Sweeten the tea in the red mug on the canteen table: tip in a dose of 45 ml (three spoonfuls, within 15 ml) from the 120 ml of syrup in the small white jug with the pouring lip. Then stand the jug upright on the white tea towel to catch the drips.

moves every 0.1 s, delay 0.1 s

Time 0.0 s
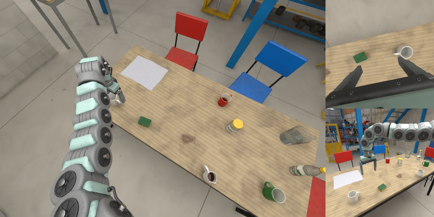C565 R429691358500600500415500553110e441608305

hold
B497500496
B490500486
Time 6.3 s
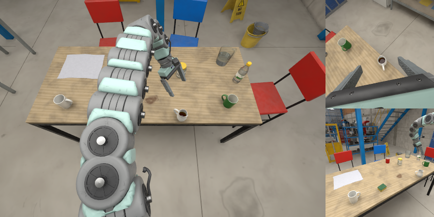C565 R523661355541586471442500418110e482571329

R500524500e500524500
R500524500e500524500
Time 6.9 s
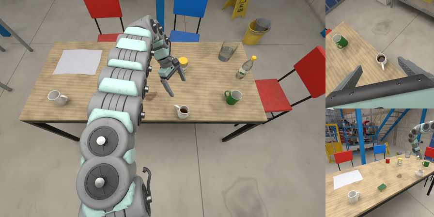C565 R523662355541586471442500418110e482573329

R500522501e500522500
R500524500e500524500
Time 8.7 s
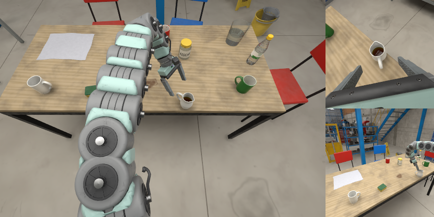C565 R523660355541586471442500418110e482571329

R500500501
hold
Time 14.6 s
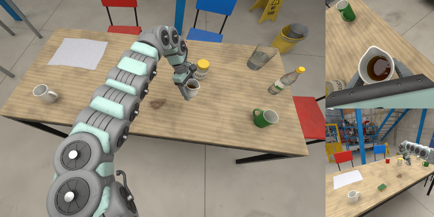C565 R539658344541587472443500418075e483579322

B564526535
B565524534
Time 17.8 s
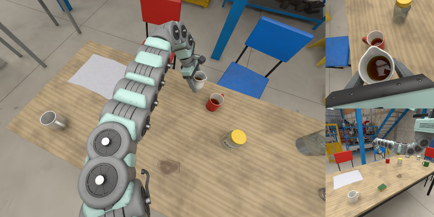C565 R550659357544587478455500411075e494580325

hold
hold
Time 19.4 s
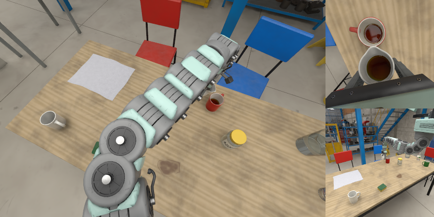C565 R556669353490599505455500411075e531578311

R501503500508500516500e535511486
R500501500508500515500
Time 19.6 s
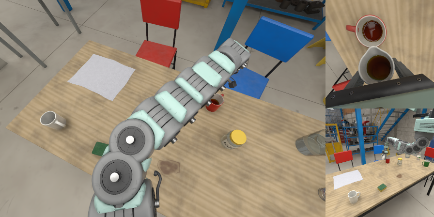C565 R557670354481598509455499411075e535579309

R499499501507500513500
R499497500506500511500
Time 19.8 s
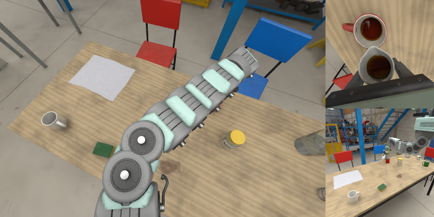C565 R557673354471595514455500411075e542583307

R499494500505500509500
R500493501504500508500
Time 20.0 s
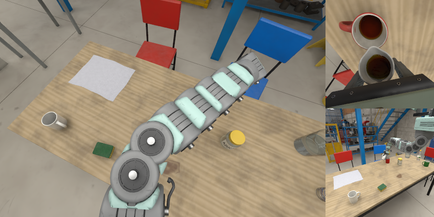C565 R556673353462591519455500411075e549583303

R501492501504500508500
R501492501504500508500
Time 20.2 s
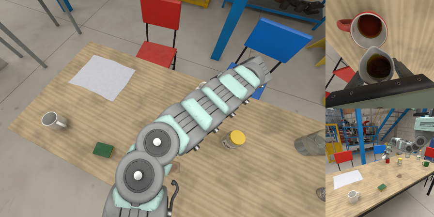C565 R556672353459589521455500411075e551584303

R501493500504500507500
R500494500504500507500
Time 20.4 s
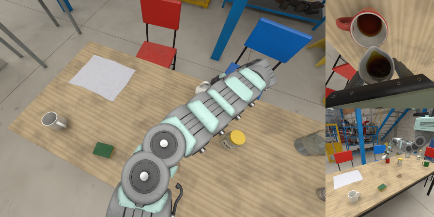C565 R557670354453585524455500411075e556585300

R499494500503500507500
R501495499503500507500
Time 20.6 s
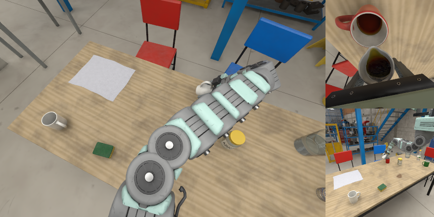C565 R556669354449582526455500411075e560586299

R500495500503500506500
R501495500503501506500
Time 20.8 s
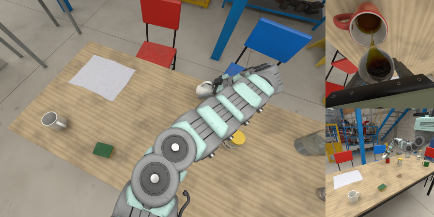C565 R556668353445579527455500411075e562588297

R500494501503501506500
R501495501503500505500
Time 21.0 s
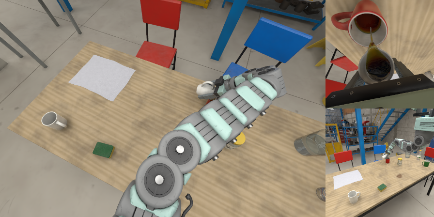C565 R556667354443577529455500411075e563589296

R500495500503500505500
R500496500
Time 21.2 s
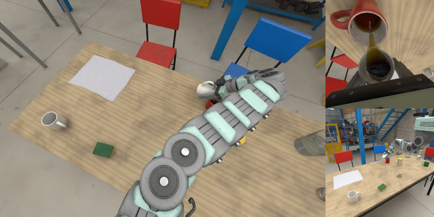C565 R556666354439573531455500411075e567591294

hold
hold
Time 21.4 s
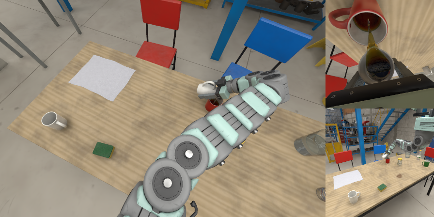C565 R556666354438572532455500411075e567591294

hold
hold
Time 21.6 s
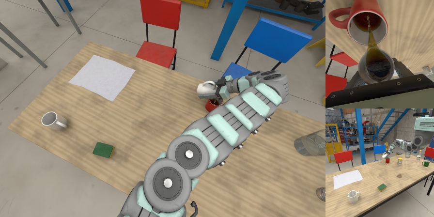C565 R556666354438572532455500411075e567591294

hold
hold
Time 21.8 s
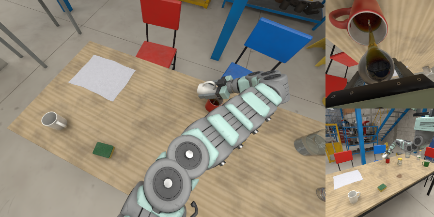C565 R556666354438572532455500411075e567591294

hold
hold
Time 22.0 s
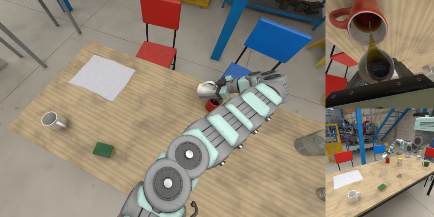C565 R556666354438572532455500411075e567591294

hold
hold
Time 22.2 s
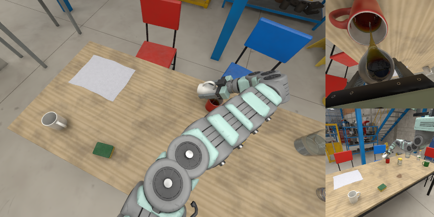C565 R556666354438572532455500411075e567591294

hold
R500502500498500496500
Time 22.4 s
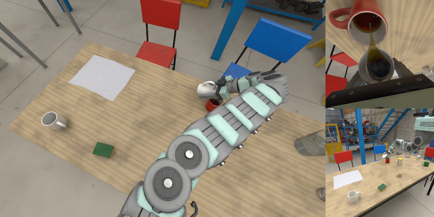C565 R556666354438572532455500411075e567591294

R500505500496500492500
R499508502493499488500
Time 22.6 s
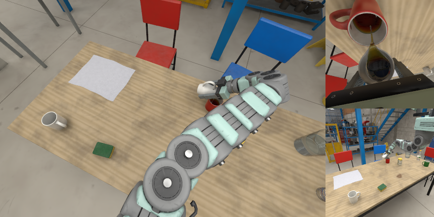C565 R557666353439573531454500411075e566591295

R500511501491499484500
R501512501491500482500
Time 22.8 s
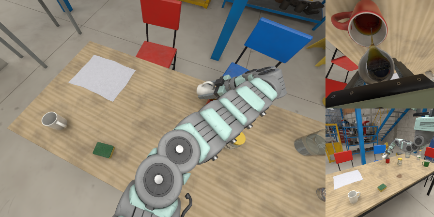C565 R557669354447581526455500411075e558586300

R499511500491500482500
R501507498493500485500
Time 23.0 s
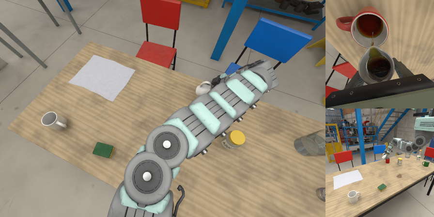C565 R557671354455587523455500411075e554585301

R503502499495500489500
R504499499495500491500e482494508
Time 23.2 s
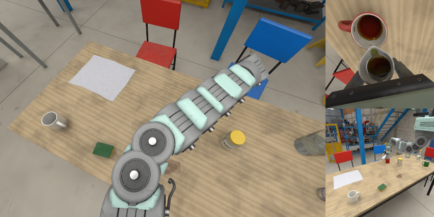C565 R557673353467593517455500411075e544583305

R503498499495500491500
R501496499495500491500
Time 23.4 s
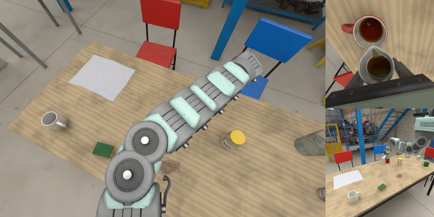C565 R558672353471595515455500411075e542582306

R503496499495499490500
R504496499494500489500
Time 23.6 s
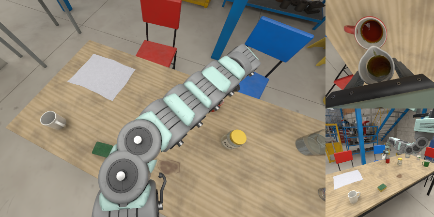C565 R558670353477597512455500411075e538580307

R504494499494500488500
R504491499493500486500e469500510
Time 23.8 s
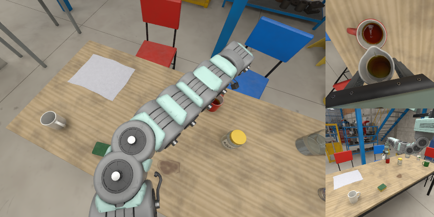C565 R559669352487599507455500411075e530581310

R504490499492500484500
R502488501491500483500
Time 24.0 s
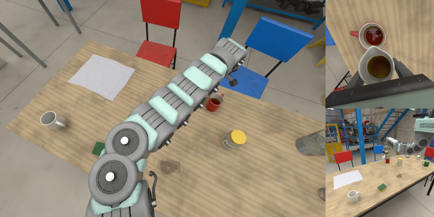C565 R559667352497600501455500411075e524581312

R500488501491500482500e463513513
R494489503491499483500e463509514
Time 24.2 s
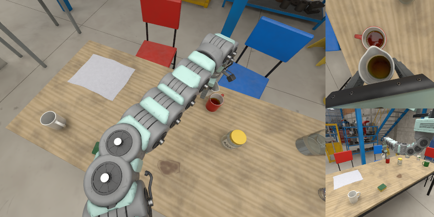C565 R560665352509599495454500411075e516584314

R489490507491499483500e462507516
R485492509491500483500e461507519
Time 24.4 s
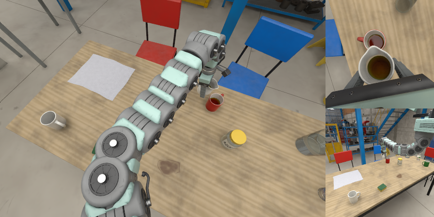C565 R559663352518598491455500411075e513585316

R480492511492500484500e461506518
R482493510494500486500e466502515
